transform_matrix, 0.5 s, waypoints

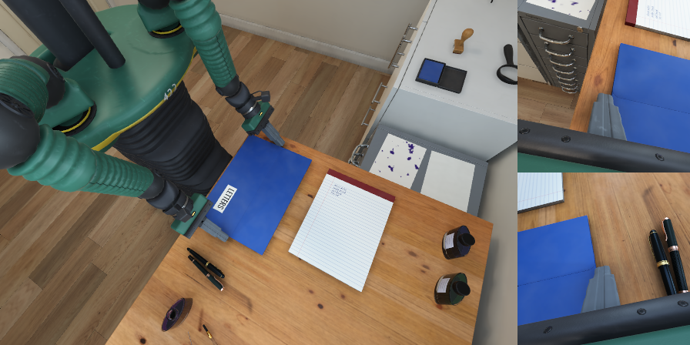R 488 -242 757, 65 -1 -76, 0 -100 1, 0. L 484 123 757, 65 2 -76, 2 -100 -1, 0. Base. Camera 704 -294 1474, -28 35 -89, 87 49 -8
right matrix: 0.764 0.002 0.645 0.488 0.009 -1.000 -0.007 -0.242 0.645 0.012 -0.764 0.757; gripper: 0.000
left matrix: 0.763 0.018 0.646 0.484 0.010 -1.000 0.016 0.123 0.647 -0.006 -0.763 0.757; gripper: 0.000
base: 0.000 0.000 0.000

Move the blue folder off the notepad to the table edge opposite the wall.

right matrix: 0.811 0.013 0.585 0.489 0.010 -1.000 0.008 -0.260 0.585 -0.001 -0.811 0.782; gripper: 0.040
left matrix: 0.809 0.009 0.588 0.486 0.009 -1.000 0.003 0.140 0.588 0.003 -0.809 0.783; gripper: 0.040
